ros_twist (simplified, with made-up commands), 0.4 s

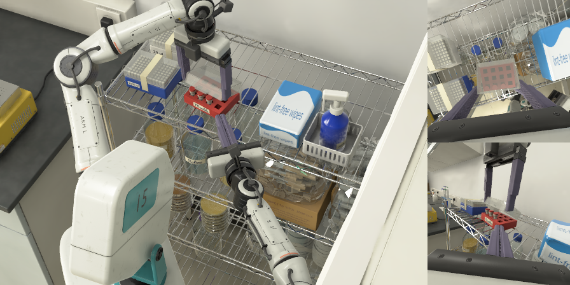R 374 417 13, 9 99 -11, 100 -9 0, 1. L 363 488 79, 3 3 -100, 57 -82 -1, 111. Camera 29 -703 1310, 18 62 -76, 95 -32 -4

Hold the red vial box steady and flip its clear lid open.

right_twist: {linear: {x: 0.000, y: 0.000, z: 0.000}, angular: {x: 0.00, y: 0.00, z: 0.00}}
right_gripper: {position: 0.009}
left_twist: {linear: {x: 0.001, y: 0.002, z: 0.000}, angular: {x: 0.00, y: 0.02, z: -0.02}}
left_gripper: {position: 0.101}
